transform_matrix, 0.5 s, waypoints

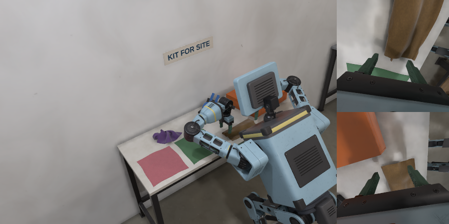R 437 -125 58, -1 0 -100, -100 -4 1, 76. L 435 110 58, 0 1 -100, -100 -2 0, 76. Base. Camera -668 1016 1213, 75 -34 -56, -49 -86 -13
right matrix: 0.043 -0.999 -0.009 0.437 -0.999 -0.043 -0.001 -0.125 0.001 0.009 -1.000 0.058; gripper: 0.076
left matrix: 0.016 -1.000 0.002 0.435 -1.000 -0.016 0.015 0.110 -0.015 -0.002 -1.000 0.058; gripper: 0.076
base: 0.000 0.000 0.000

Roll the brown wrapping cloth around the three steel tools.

right matrix: 0.042 -0.999 -0.005 0.441 -0.998 -0.042 -0.040 -0.127 0.040 0.007 -0.999 0.029; gripper: 0.084
left matrix: 0.016 -1.000 0.003 0.434 -1.000 -0.016 0.015 0.107 -0.015 -0.004 -1.000 0.029
